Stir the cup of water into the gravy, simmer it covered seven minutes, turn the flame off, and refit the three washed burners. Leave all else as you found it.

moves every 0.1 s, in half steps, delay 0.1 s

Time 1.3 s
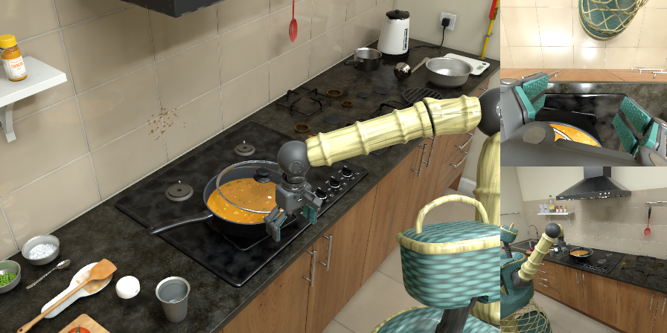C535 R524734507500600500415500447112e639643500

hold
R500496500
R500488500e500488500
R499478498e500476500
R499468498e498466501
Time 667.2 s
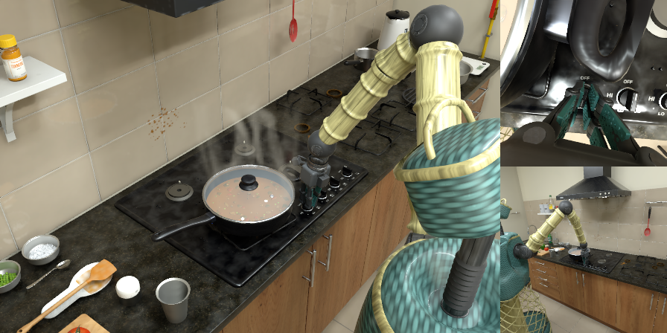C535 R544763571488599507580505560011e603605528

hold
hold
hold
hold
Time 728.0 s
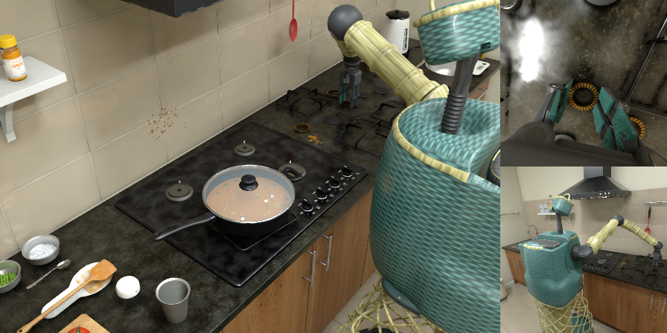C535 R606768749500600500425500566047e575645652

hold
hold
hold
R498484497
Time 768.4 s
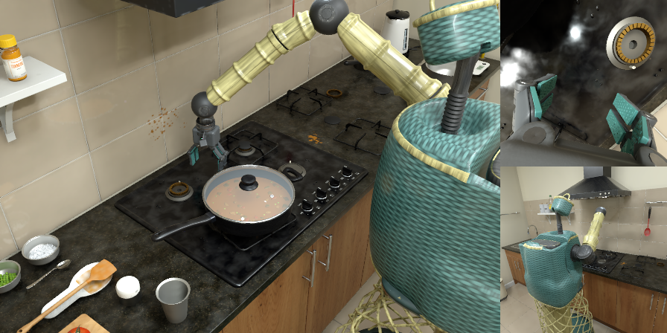C535 R462754617499600500407499536095e557623616

R603482582e578460554
R601482581e579464550
R600484579e581468548
R601484581e583472547
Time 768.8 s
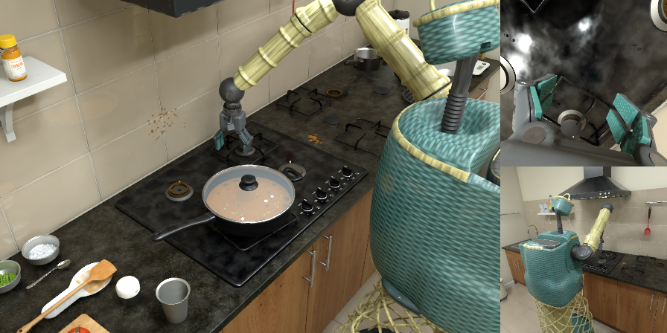C535 R482751633499600500407499536095e575614627

R601486581e584476546
R601492581e583482544
R600500582e580488544
R601508583e577494544
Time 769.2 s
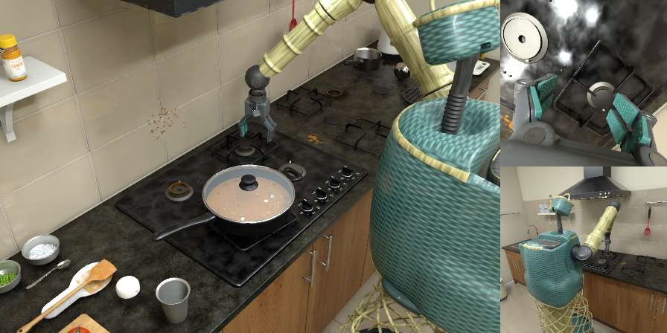C535 R506748652499600500407499536095e593609638

R601514581e576500542
R600518579e575506540
R600520579e574510539
R599522580e574512539
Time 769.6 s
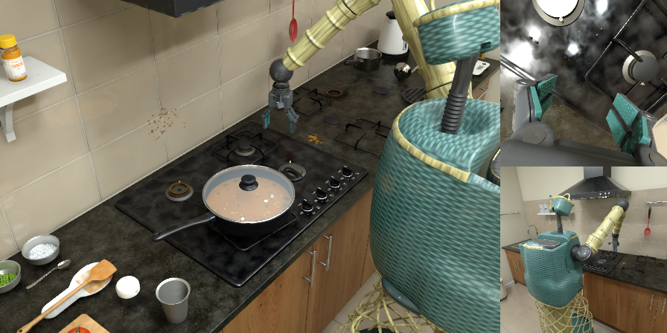C535 R528751670500600500407500536095e610609647

R600524579e572514537
R600524579e574518536
R600522579e576520532
R600522579e576522529
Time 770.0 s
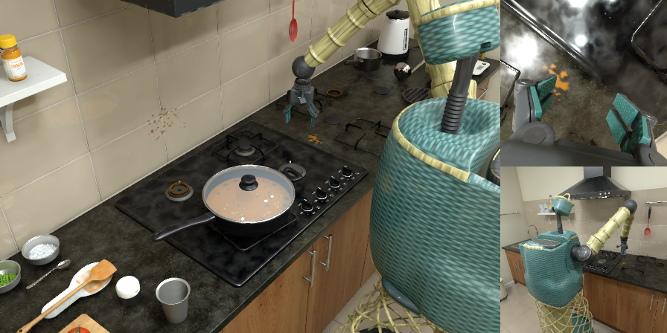C535 R550756687500600499407500536095e628612656

R600522579e575524528
R596522577e574526526
R587520569e566526522
R574516559
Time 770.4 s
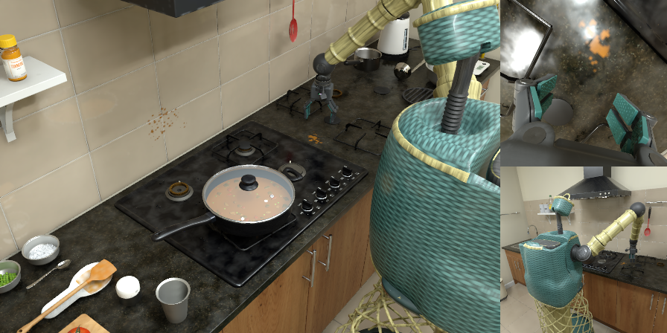C535 R571761704500600499407500536095e645618663

R555510544
R535506528
R515502513
hold
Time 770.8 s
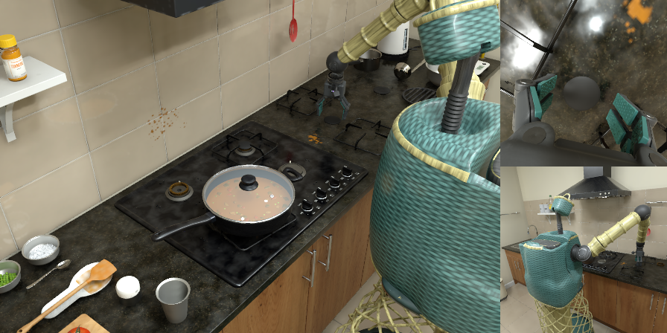C535 R583764713500600499407500536095e654622666

hold
hold
hold
hold
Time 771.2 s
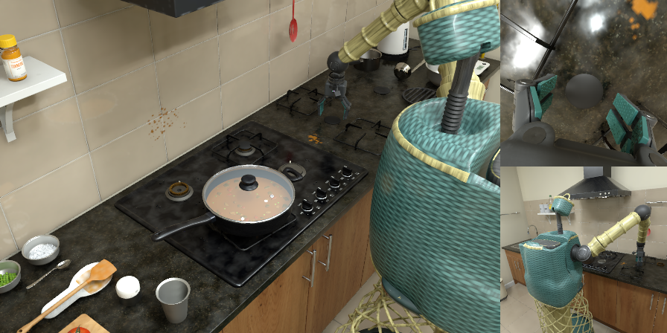C535 R585764714500600500407500536095e654622665

hold
hold
hold
R496498498
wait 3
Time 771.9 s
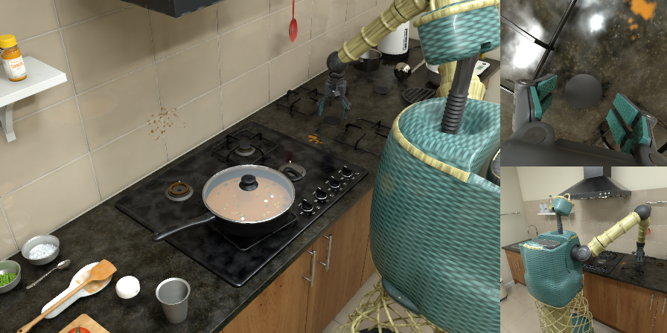C535 R584764714500600500407500536095e654622665

R502512499
R499524498e496516511
R497530500
R497524500
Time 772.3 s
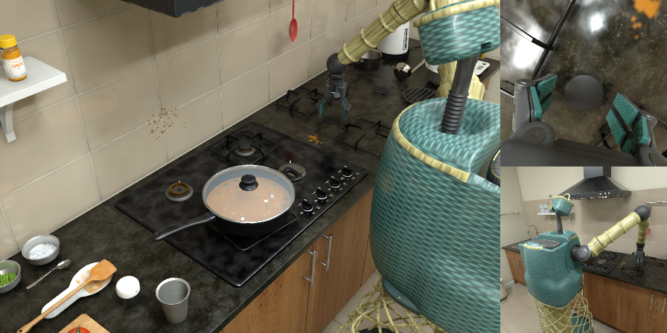C535 R584767714500600500407500536095e653623667

R499512498
hold
hold
R500500500500500500460
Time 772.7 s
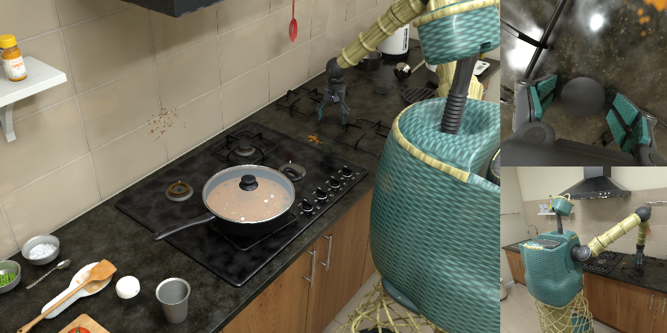C535 R584770714500600500407500536095e652625668

R500500500500500500460
R499498498500500500460
R499498498500500500460
R500504497500500500490
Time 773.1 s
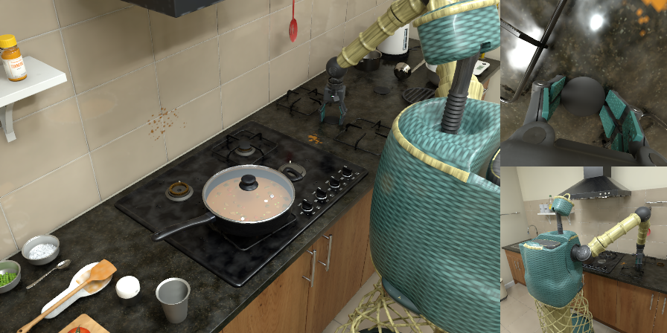C535 R584770714500600500407500536069e652625668

R500504500500500500490
R500504500500500500490
hold
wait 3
R498486497
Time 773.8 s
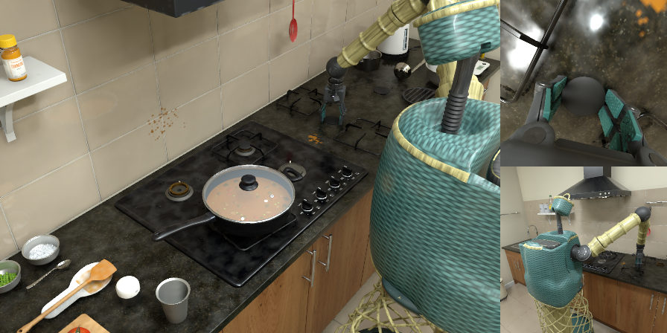C535 R584770714500600500407500536068e652625668

R491470492
R464464470e485476484
R435468447e459474484
R413472431e434468478
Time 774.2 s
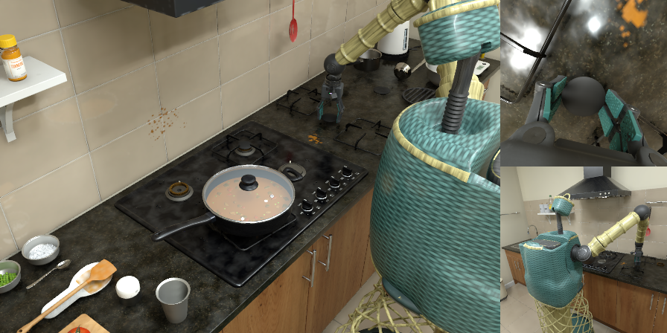C535 R581765712500600500407500536068e651622665

R401474422e426470474
R400474418e424472471
R400472418e424474468
R399474417498500501500e424478468
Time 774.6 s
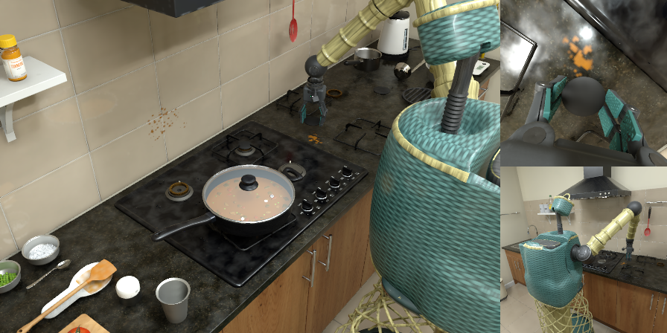C535 R558759694500600500407500536068e635615660

R397476418e426482467
R399474419e426484464
R399474419e428486463
R399474419e428488463
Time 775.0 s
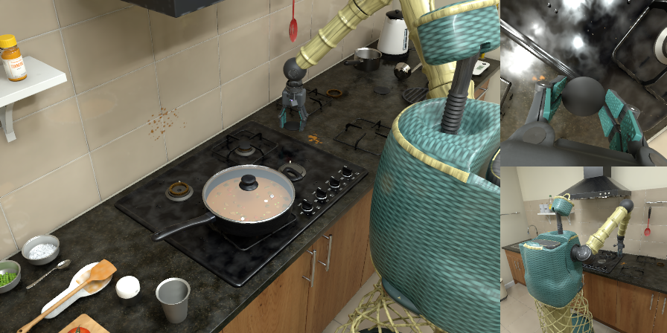C535 R536754677500600500407500536068e618610652

R399476419e428492460
R399480419e427496458
R399486419e424502458
R399492419e421508458
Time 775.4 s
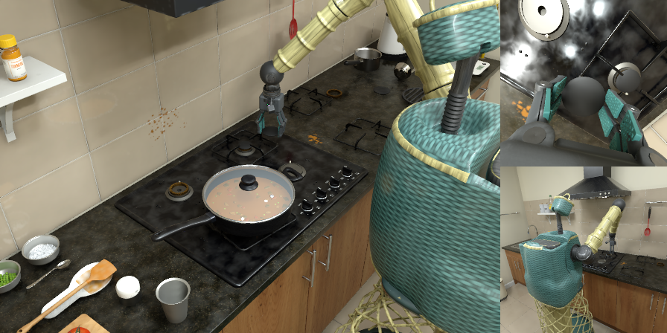C535 R514749659500600500407500536068e601609642

R397500418e420514456
R397506418e417520456
R397512418e417526456
R399514419e419530455
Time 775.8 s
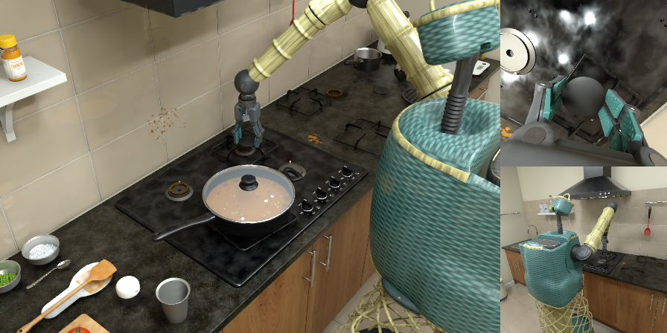C535 R492749641501600500407501536068e583611633

R399516419e419534452
R399516419e422538449
R399516419e424542448
R399516419e425546447
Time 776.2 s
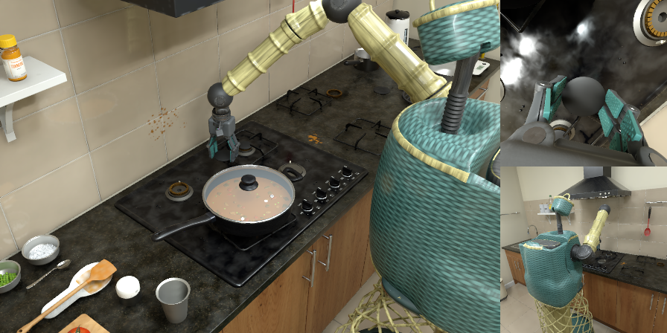C535 R473752626501600500407501536068e565619622

R399514419e428548444
R399516419e430554443
R400516421500500503500e434558442
R413514431e444554448
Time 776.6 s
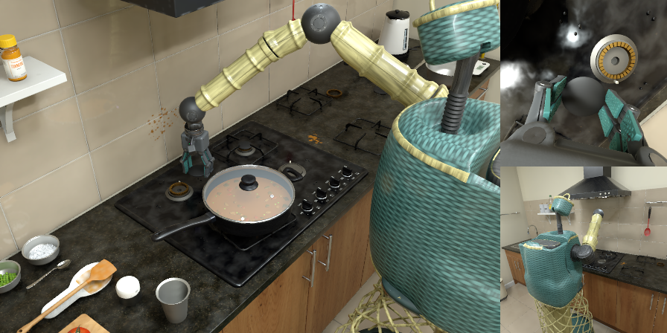C535 R448756606501600500407501536068e549630610

R428512444e454548457
R456516466
R478522484
R492516496
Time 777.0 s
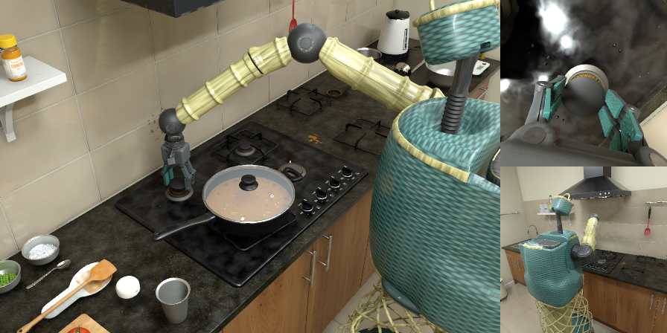C535 R435760596500600500407500536068e539641600

hold
hold
hold
hold
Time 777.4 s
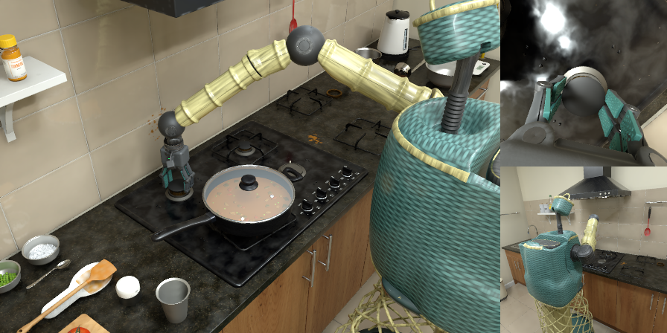C535 R434761596500600500407500536068e538642600

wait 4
R501500502
R503500500
R503500500
hold
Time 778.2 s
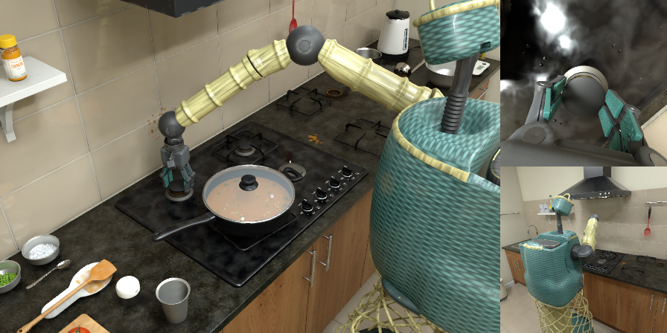C535 R435761596500600500407500536068e538642600

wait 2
R499506498
R499512498
R499514498
R500512500
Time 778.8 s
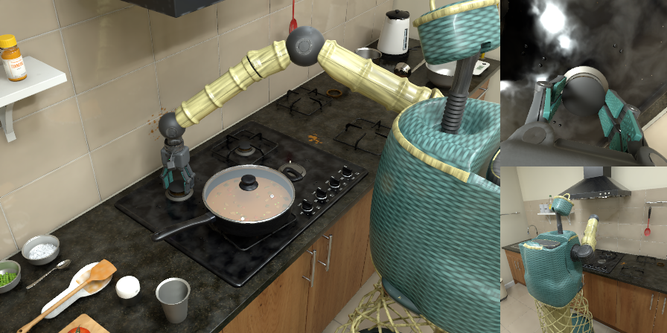C535 R435763596500600500407500536068e537643600

R500508500
hold
hold
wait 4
R500506500500500500514
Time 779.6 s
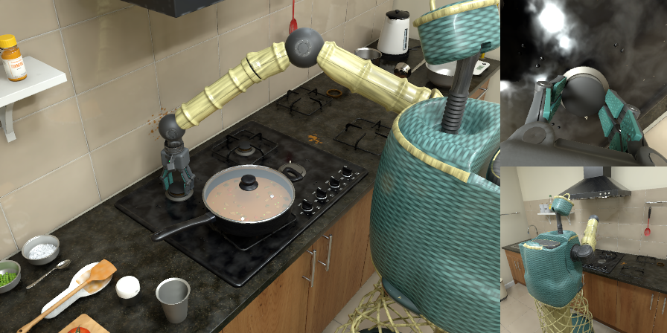C535 R434764596500600500407500536068e537644600

hold
hold
R502498499
hold
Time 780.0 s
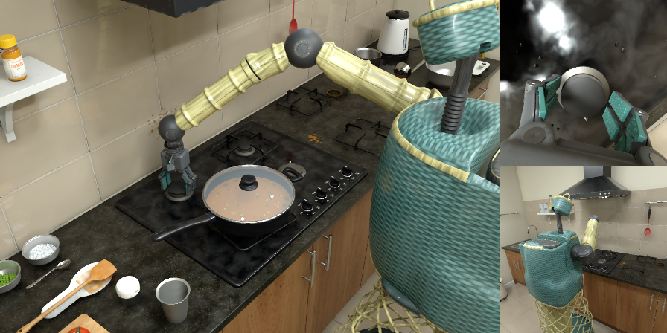C535 R434765596500600500407500536082e537644600

hold
hold
R501482502
R509464508500498500529
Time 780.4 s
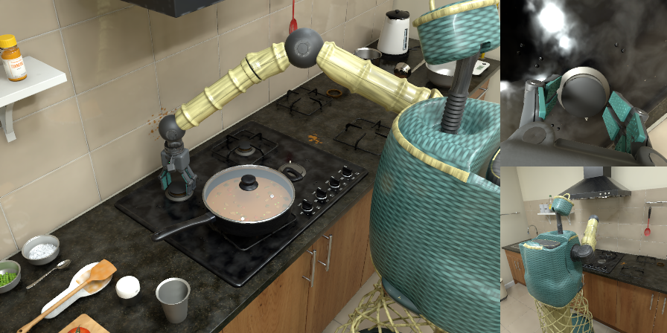C535 R435764596500600500407500536082e537644600

R532464534500492500500e529466531
R557476562500486500500e544462557
R577488585500482500500e557458572
R587492595500478500500e563460577
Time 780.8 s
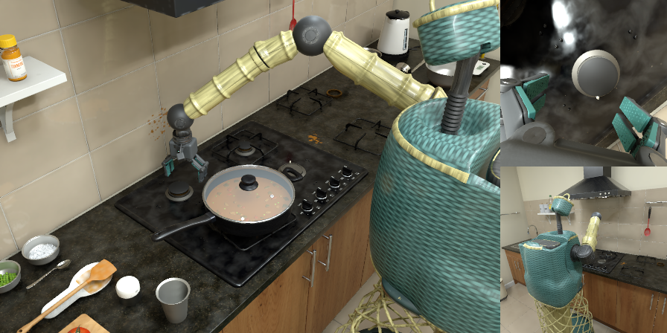C535 R443758605499600500404499529111e543637606

R590496595499476498500e567466579
R589496598499476498500e569472578
R591498604500478497500e573476577
R593496602502478499500e576482578
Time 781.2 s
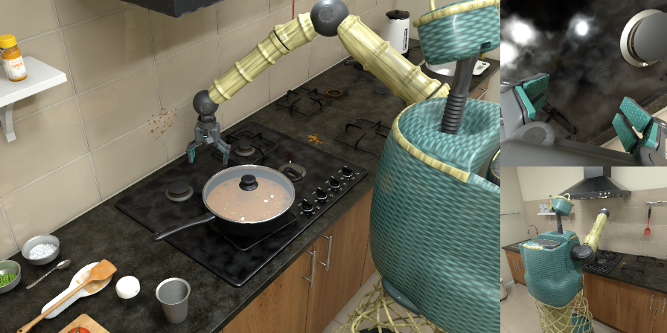C535 R462758626499600500401499512111e557629623

R591494599500478500500
R591496597499478498500
R591496599500476497500e581494568
R589496598502476499500e586498567
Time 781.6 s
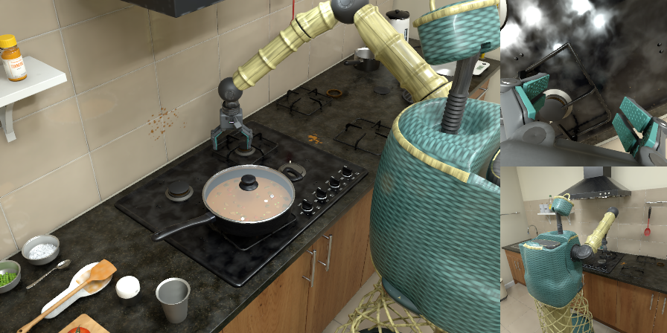C535 R482757648499600499400499495111e575625639

R591496599502478499500e588500563
R591496599502478499500e587504559
R589496598499478498500e589506555
R589496598499478498500e589510552
